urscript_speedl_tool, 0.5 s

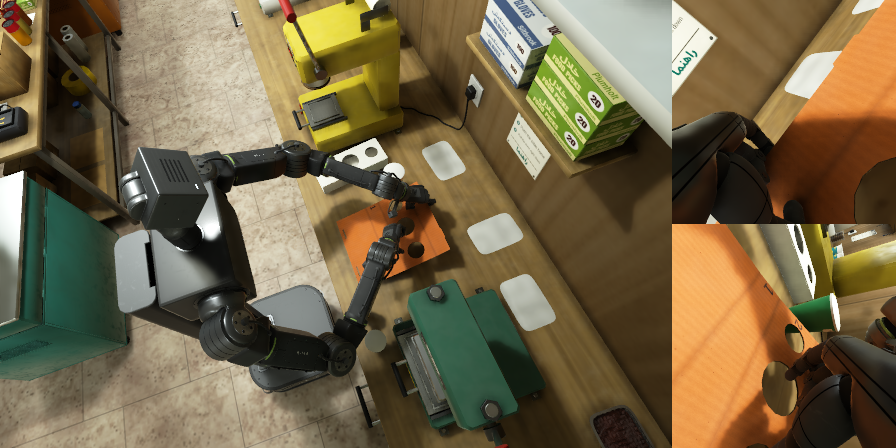R 64 1171 498, 50 86 11, -14 -4 99, 48, tips 14 -2 103, 13 81 104, 5 36 62, -9 34 55, -18 33 50. L 143 1181 618, 12 99 8, -99 13 -7, 22, tips 13 -16 90, 13 -64 92, 5 -37 58, -8 -34 52, -18 -34 47. Base. Camera 1257, -11 89 43, 99 12 0

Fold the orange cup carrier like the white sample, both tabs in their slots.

speedl(in_tool([0.117, -0.021, -0.033, 0.22, 0.39, 0.56]), a=5) # right
rq_move(102) # right
set_thumb([0.000, 0.000, 0.000]) # right
set_index([0.000, 0.000, 0.000]) # right
set_middle([0.000, 0.000, 0.000]) # right
set_ring([0.000, 0.000, 0.000]) # right
set_little([0.000, 0.000, 0.000]) # right
speedl(in_tool([-0.001, 0.000, 0.000, 0.00, 0.00, 0.00]), a=5) # left
rq_move(180) # left
set_thumb([0.000, 0.000, 0.000]) # left
set_index([0.000, 0.000, 0.000]) # left
set_middle([0.000, 0.000, 0.002]) # left
set_ring([0.000, 0.001, 0.003]) # left
set_little([0.000, 0.000, 0.002]) # left
set_base([0.000, 0.000, 0.000])
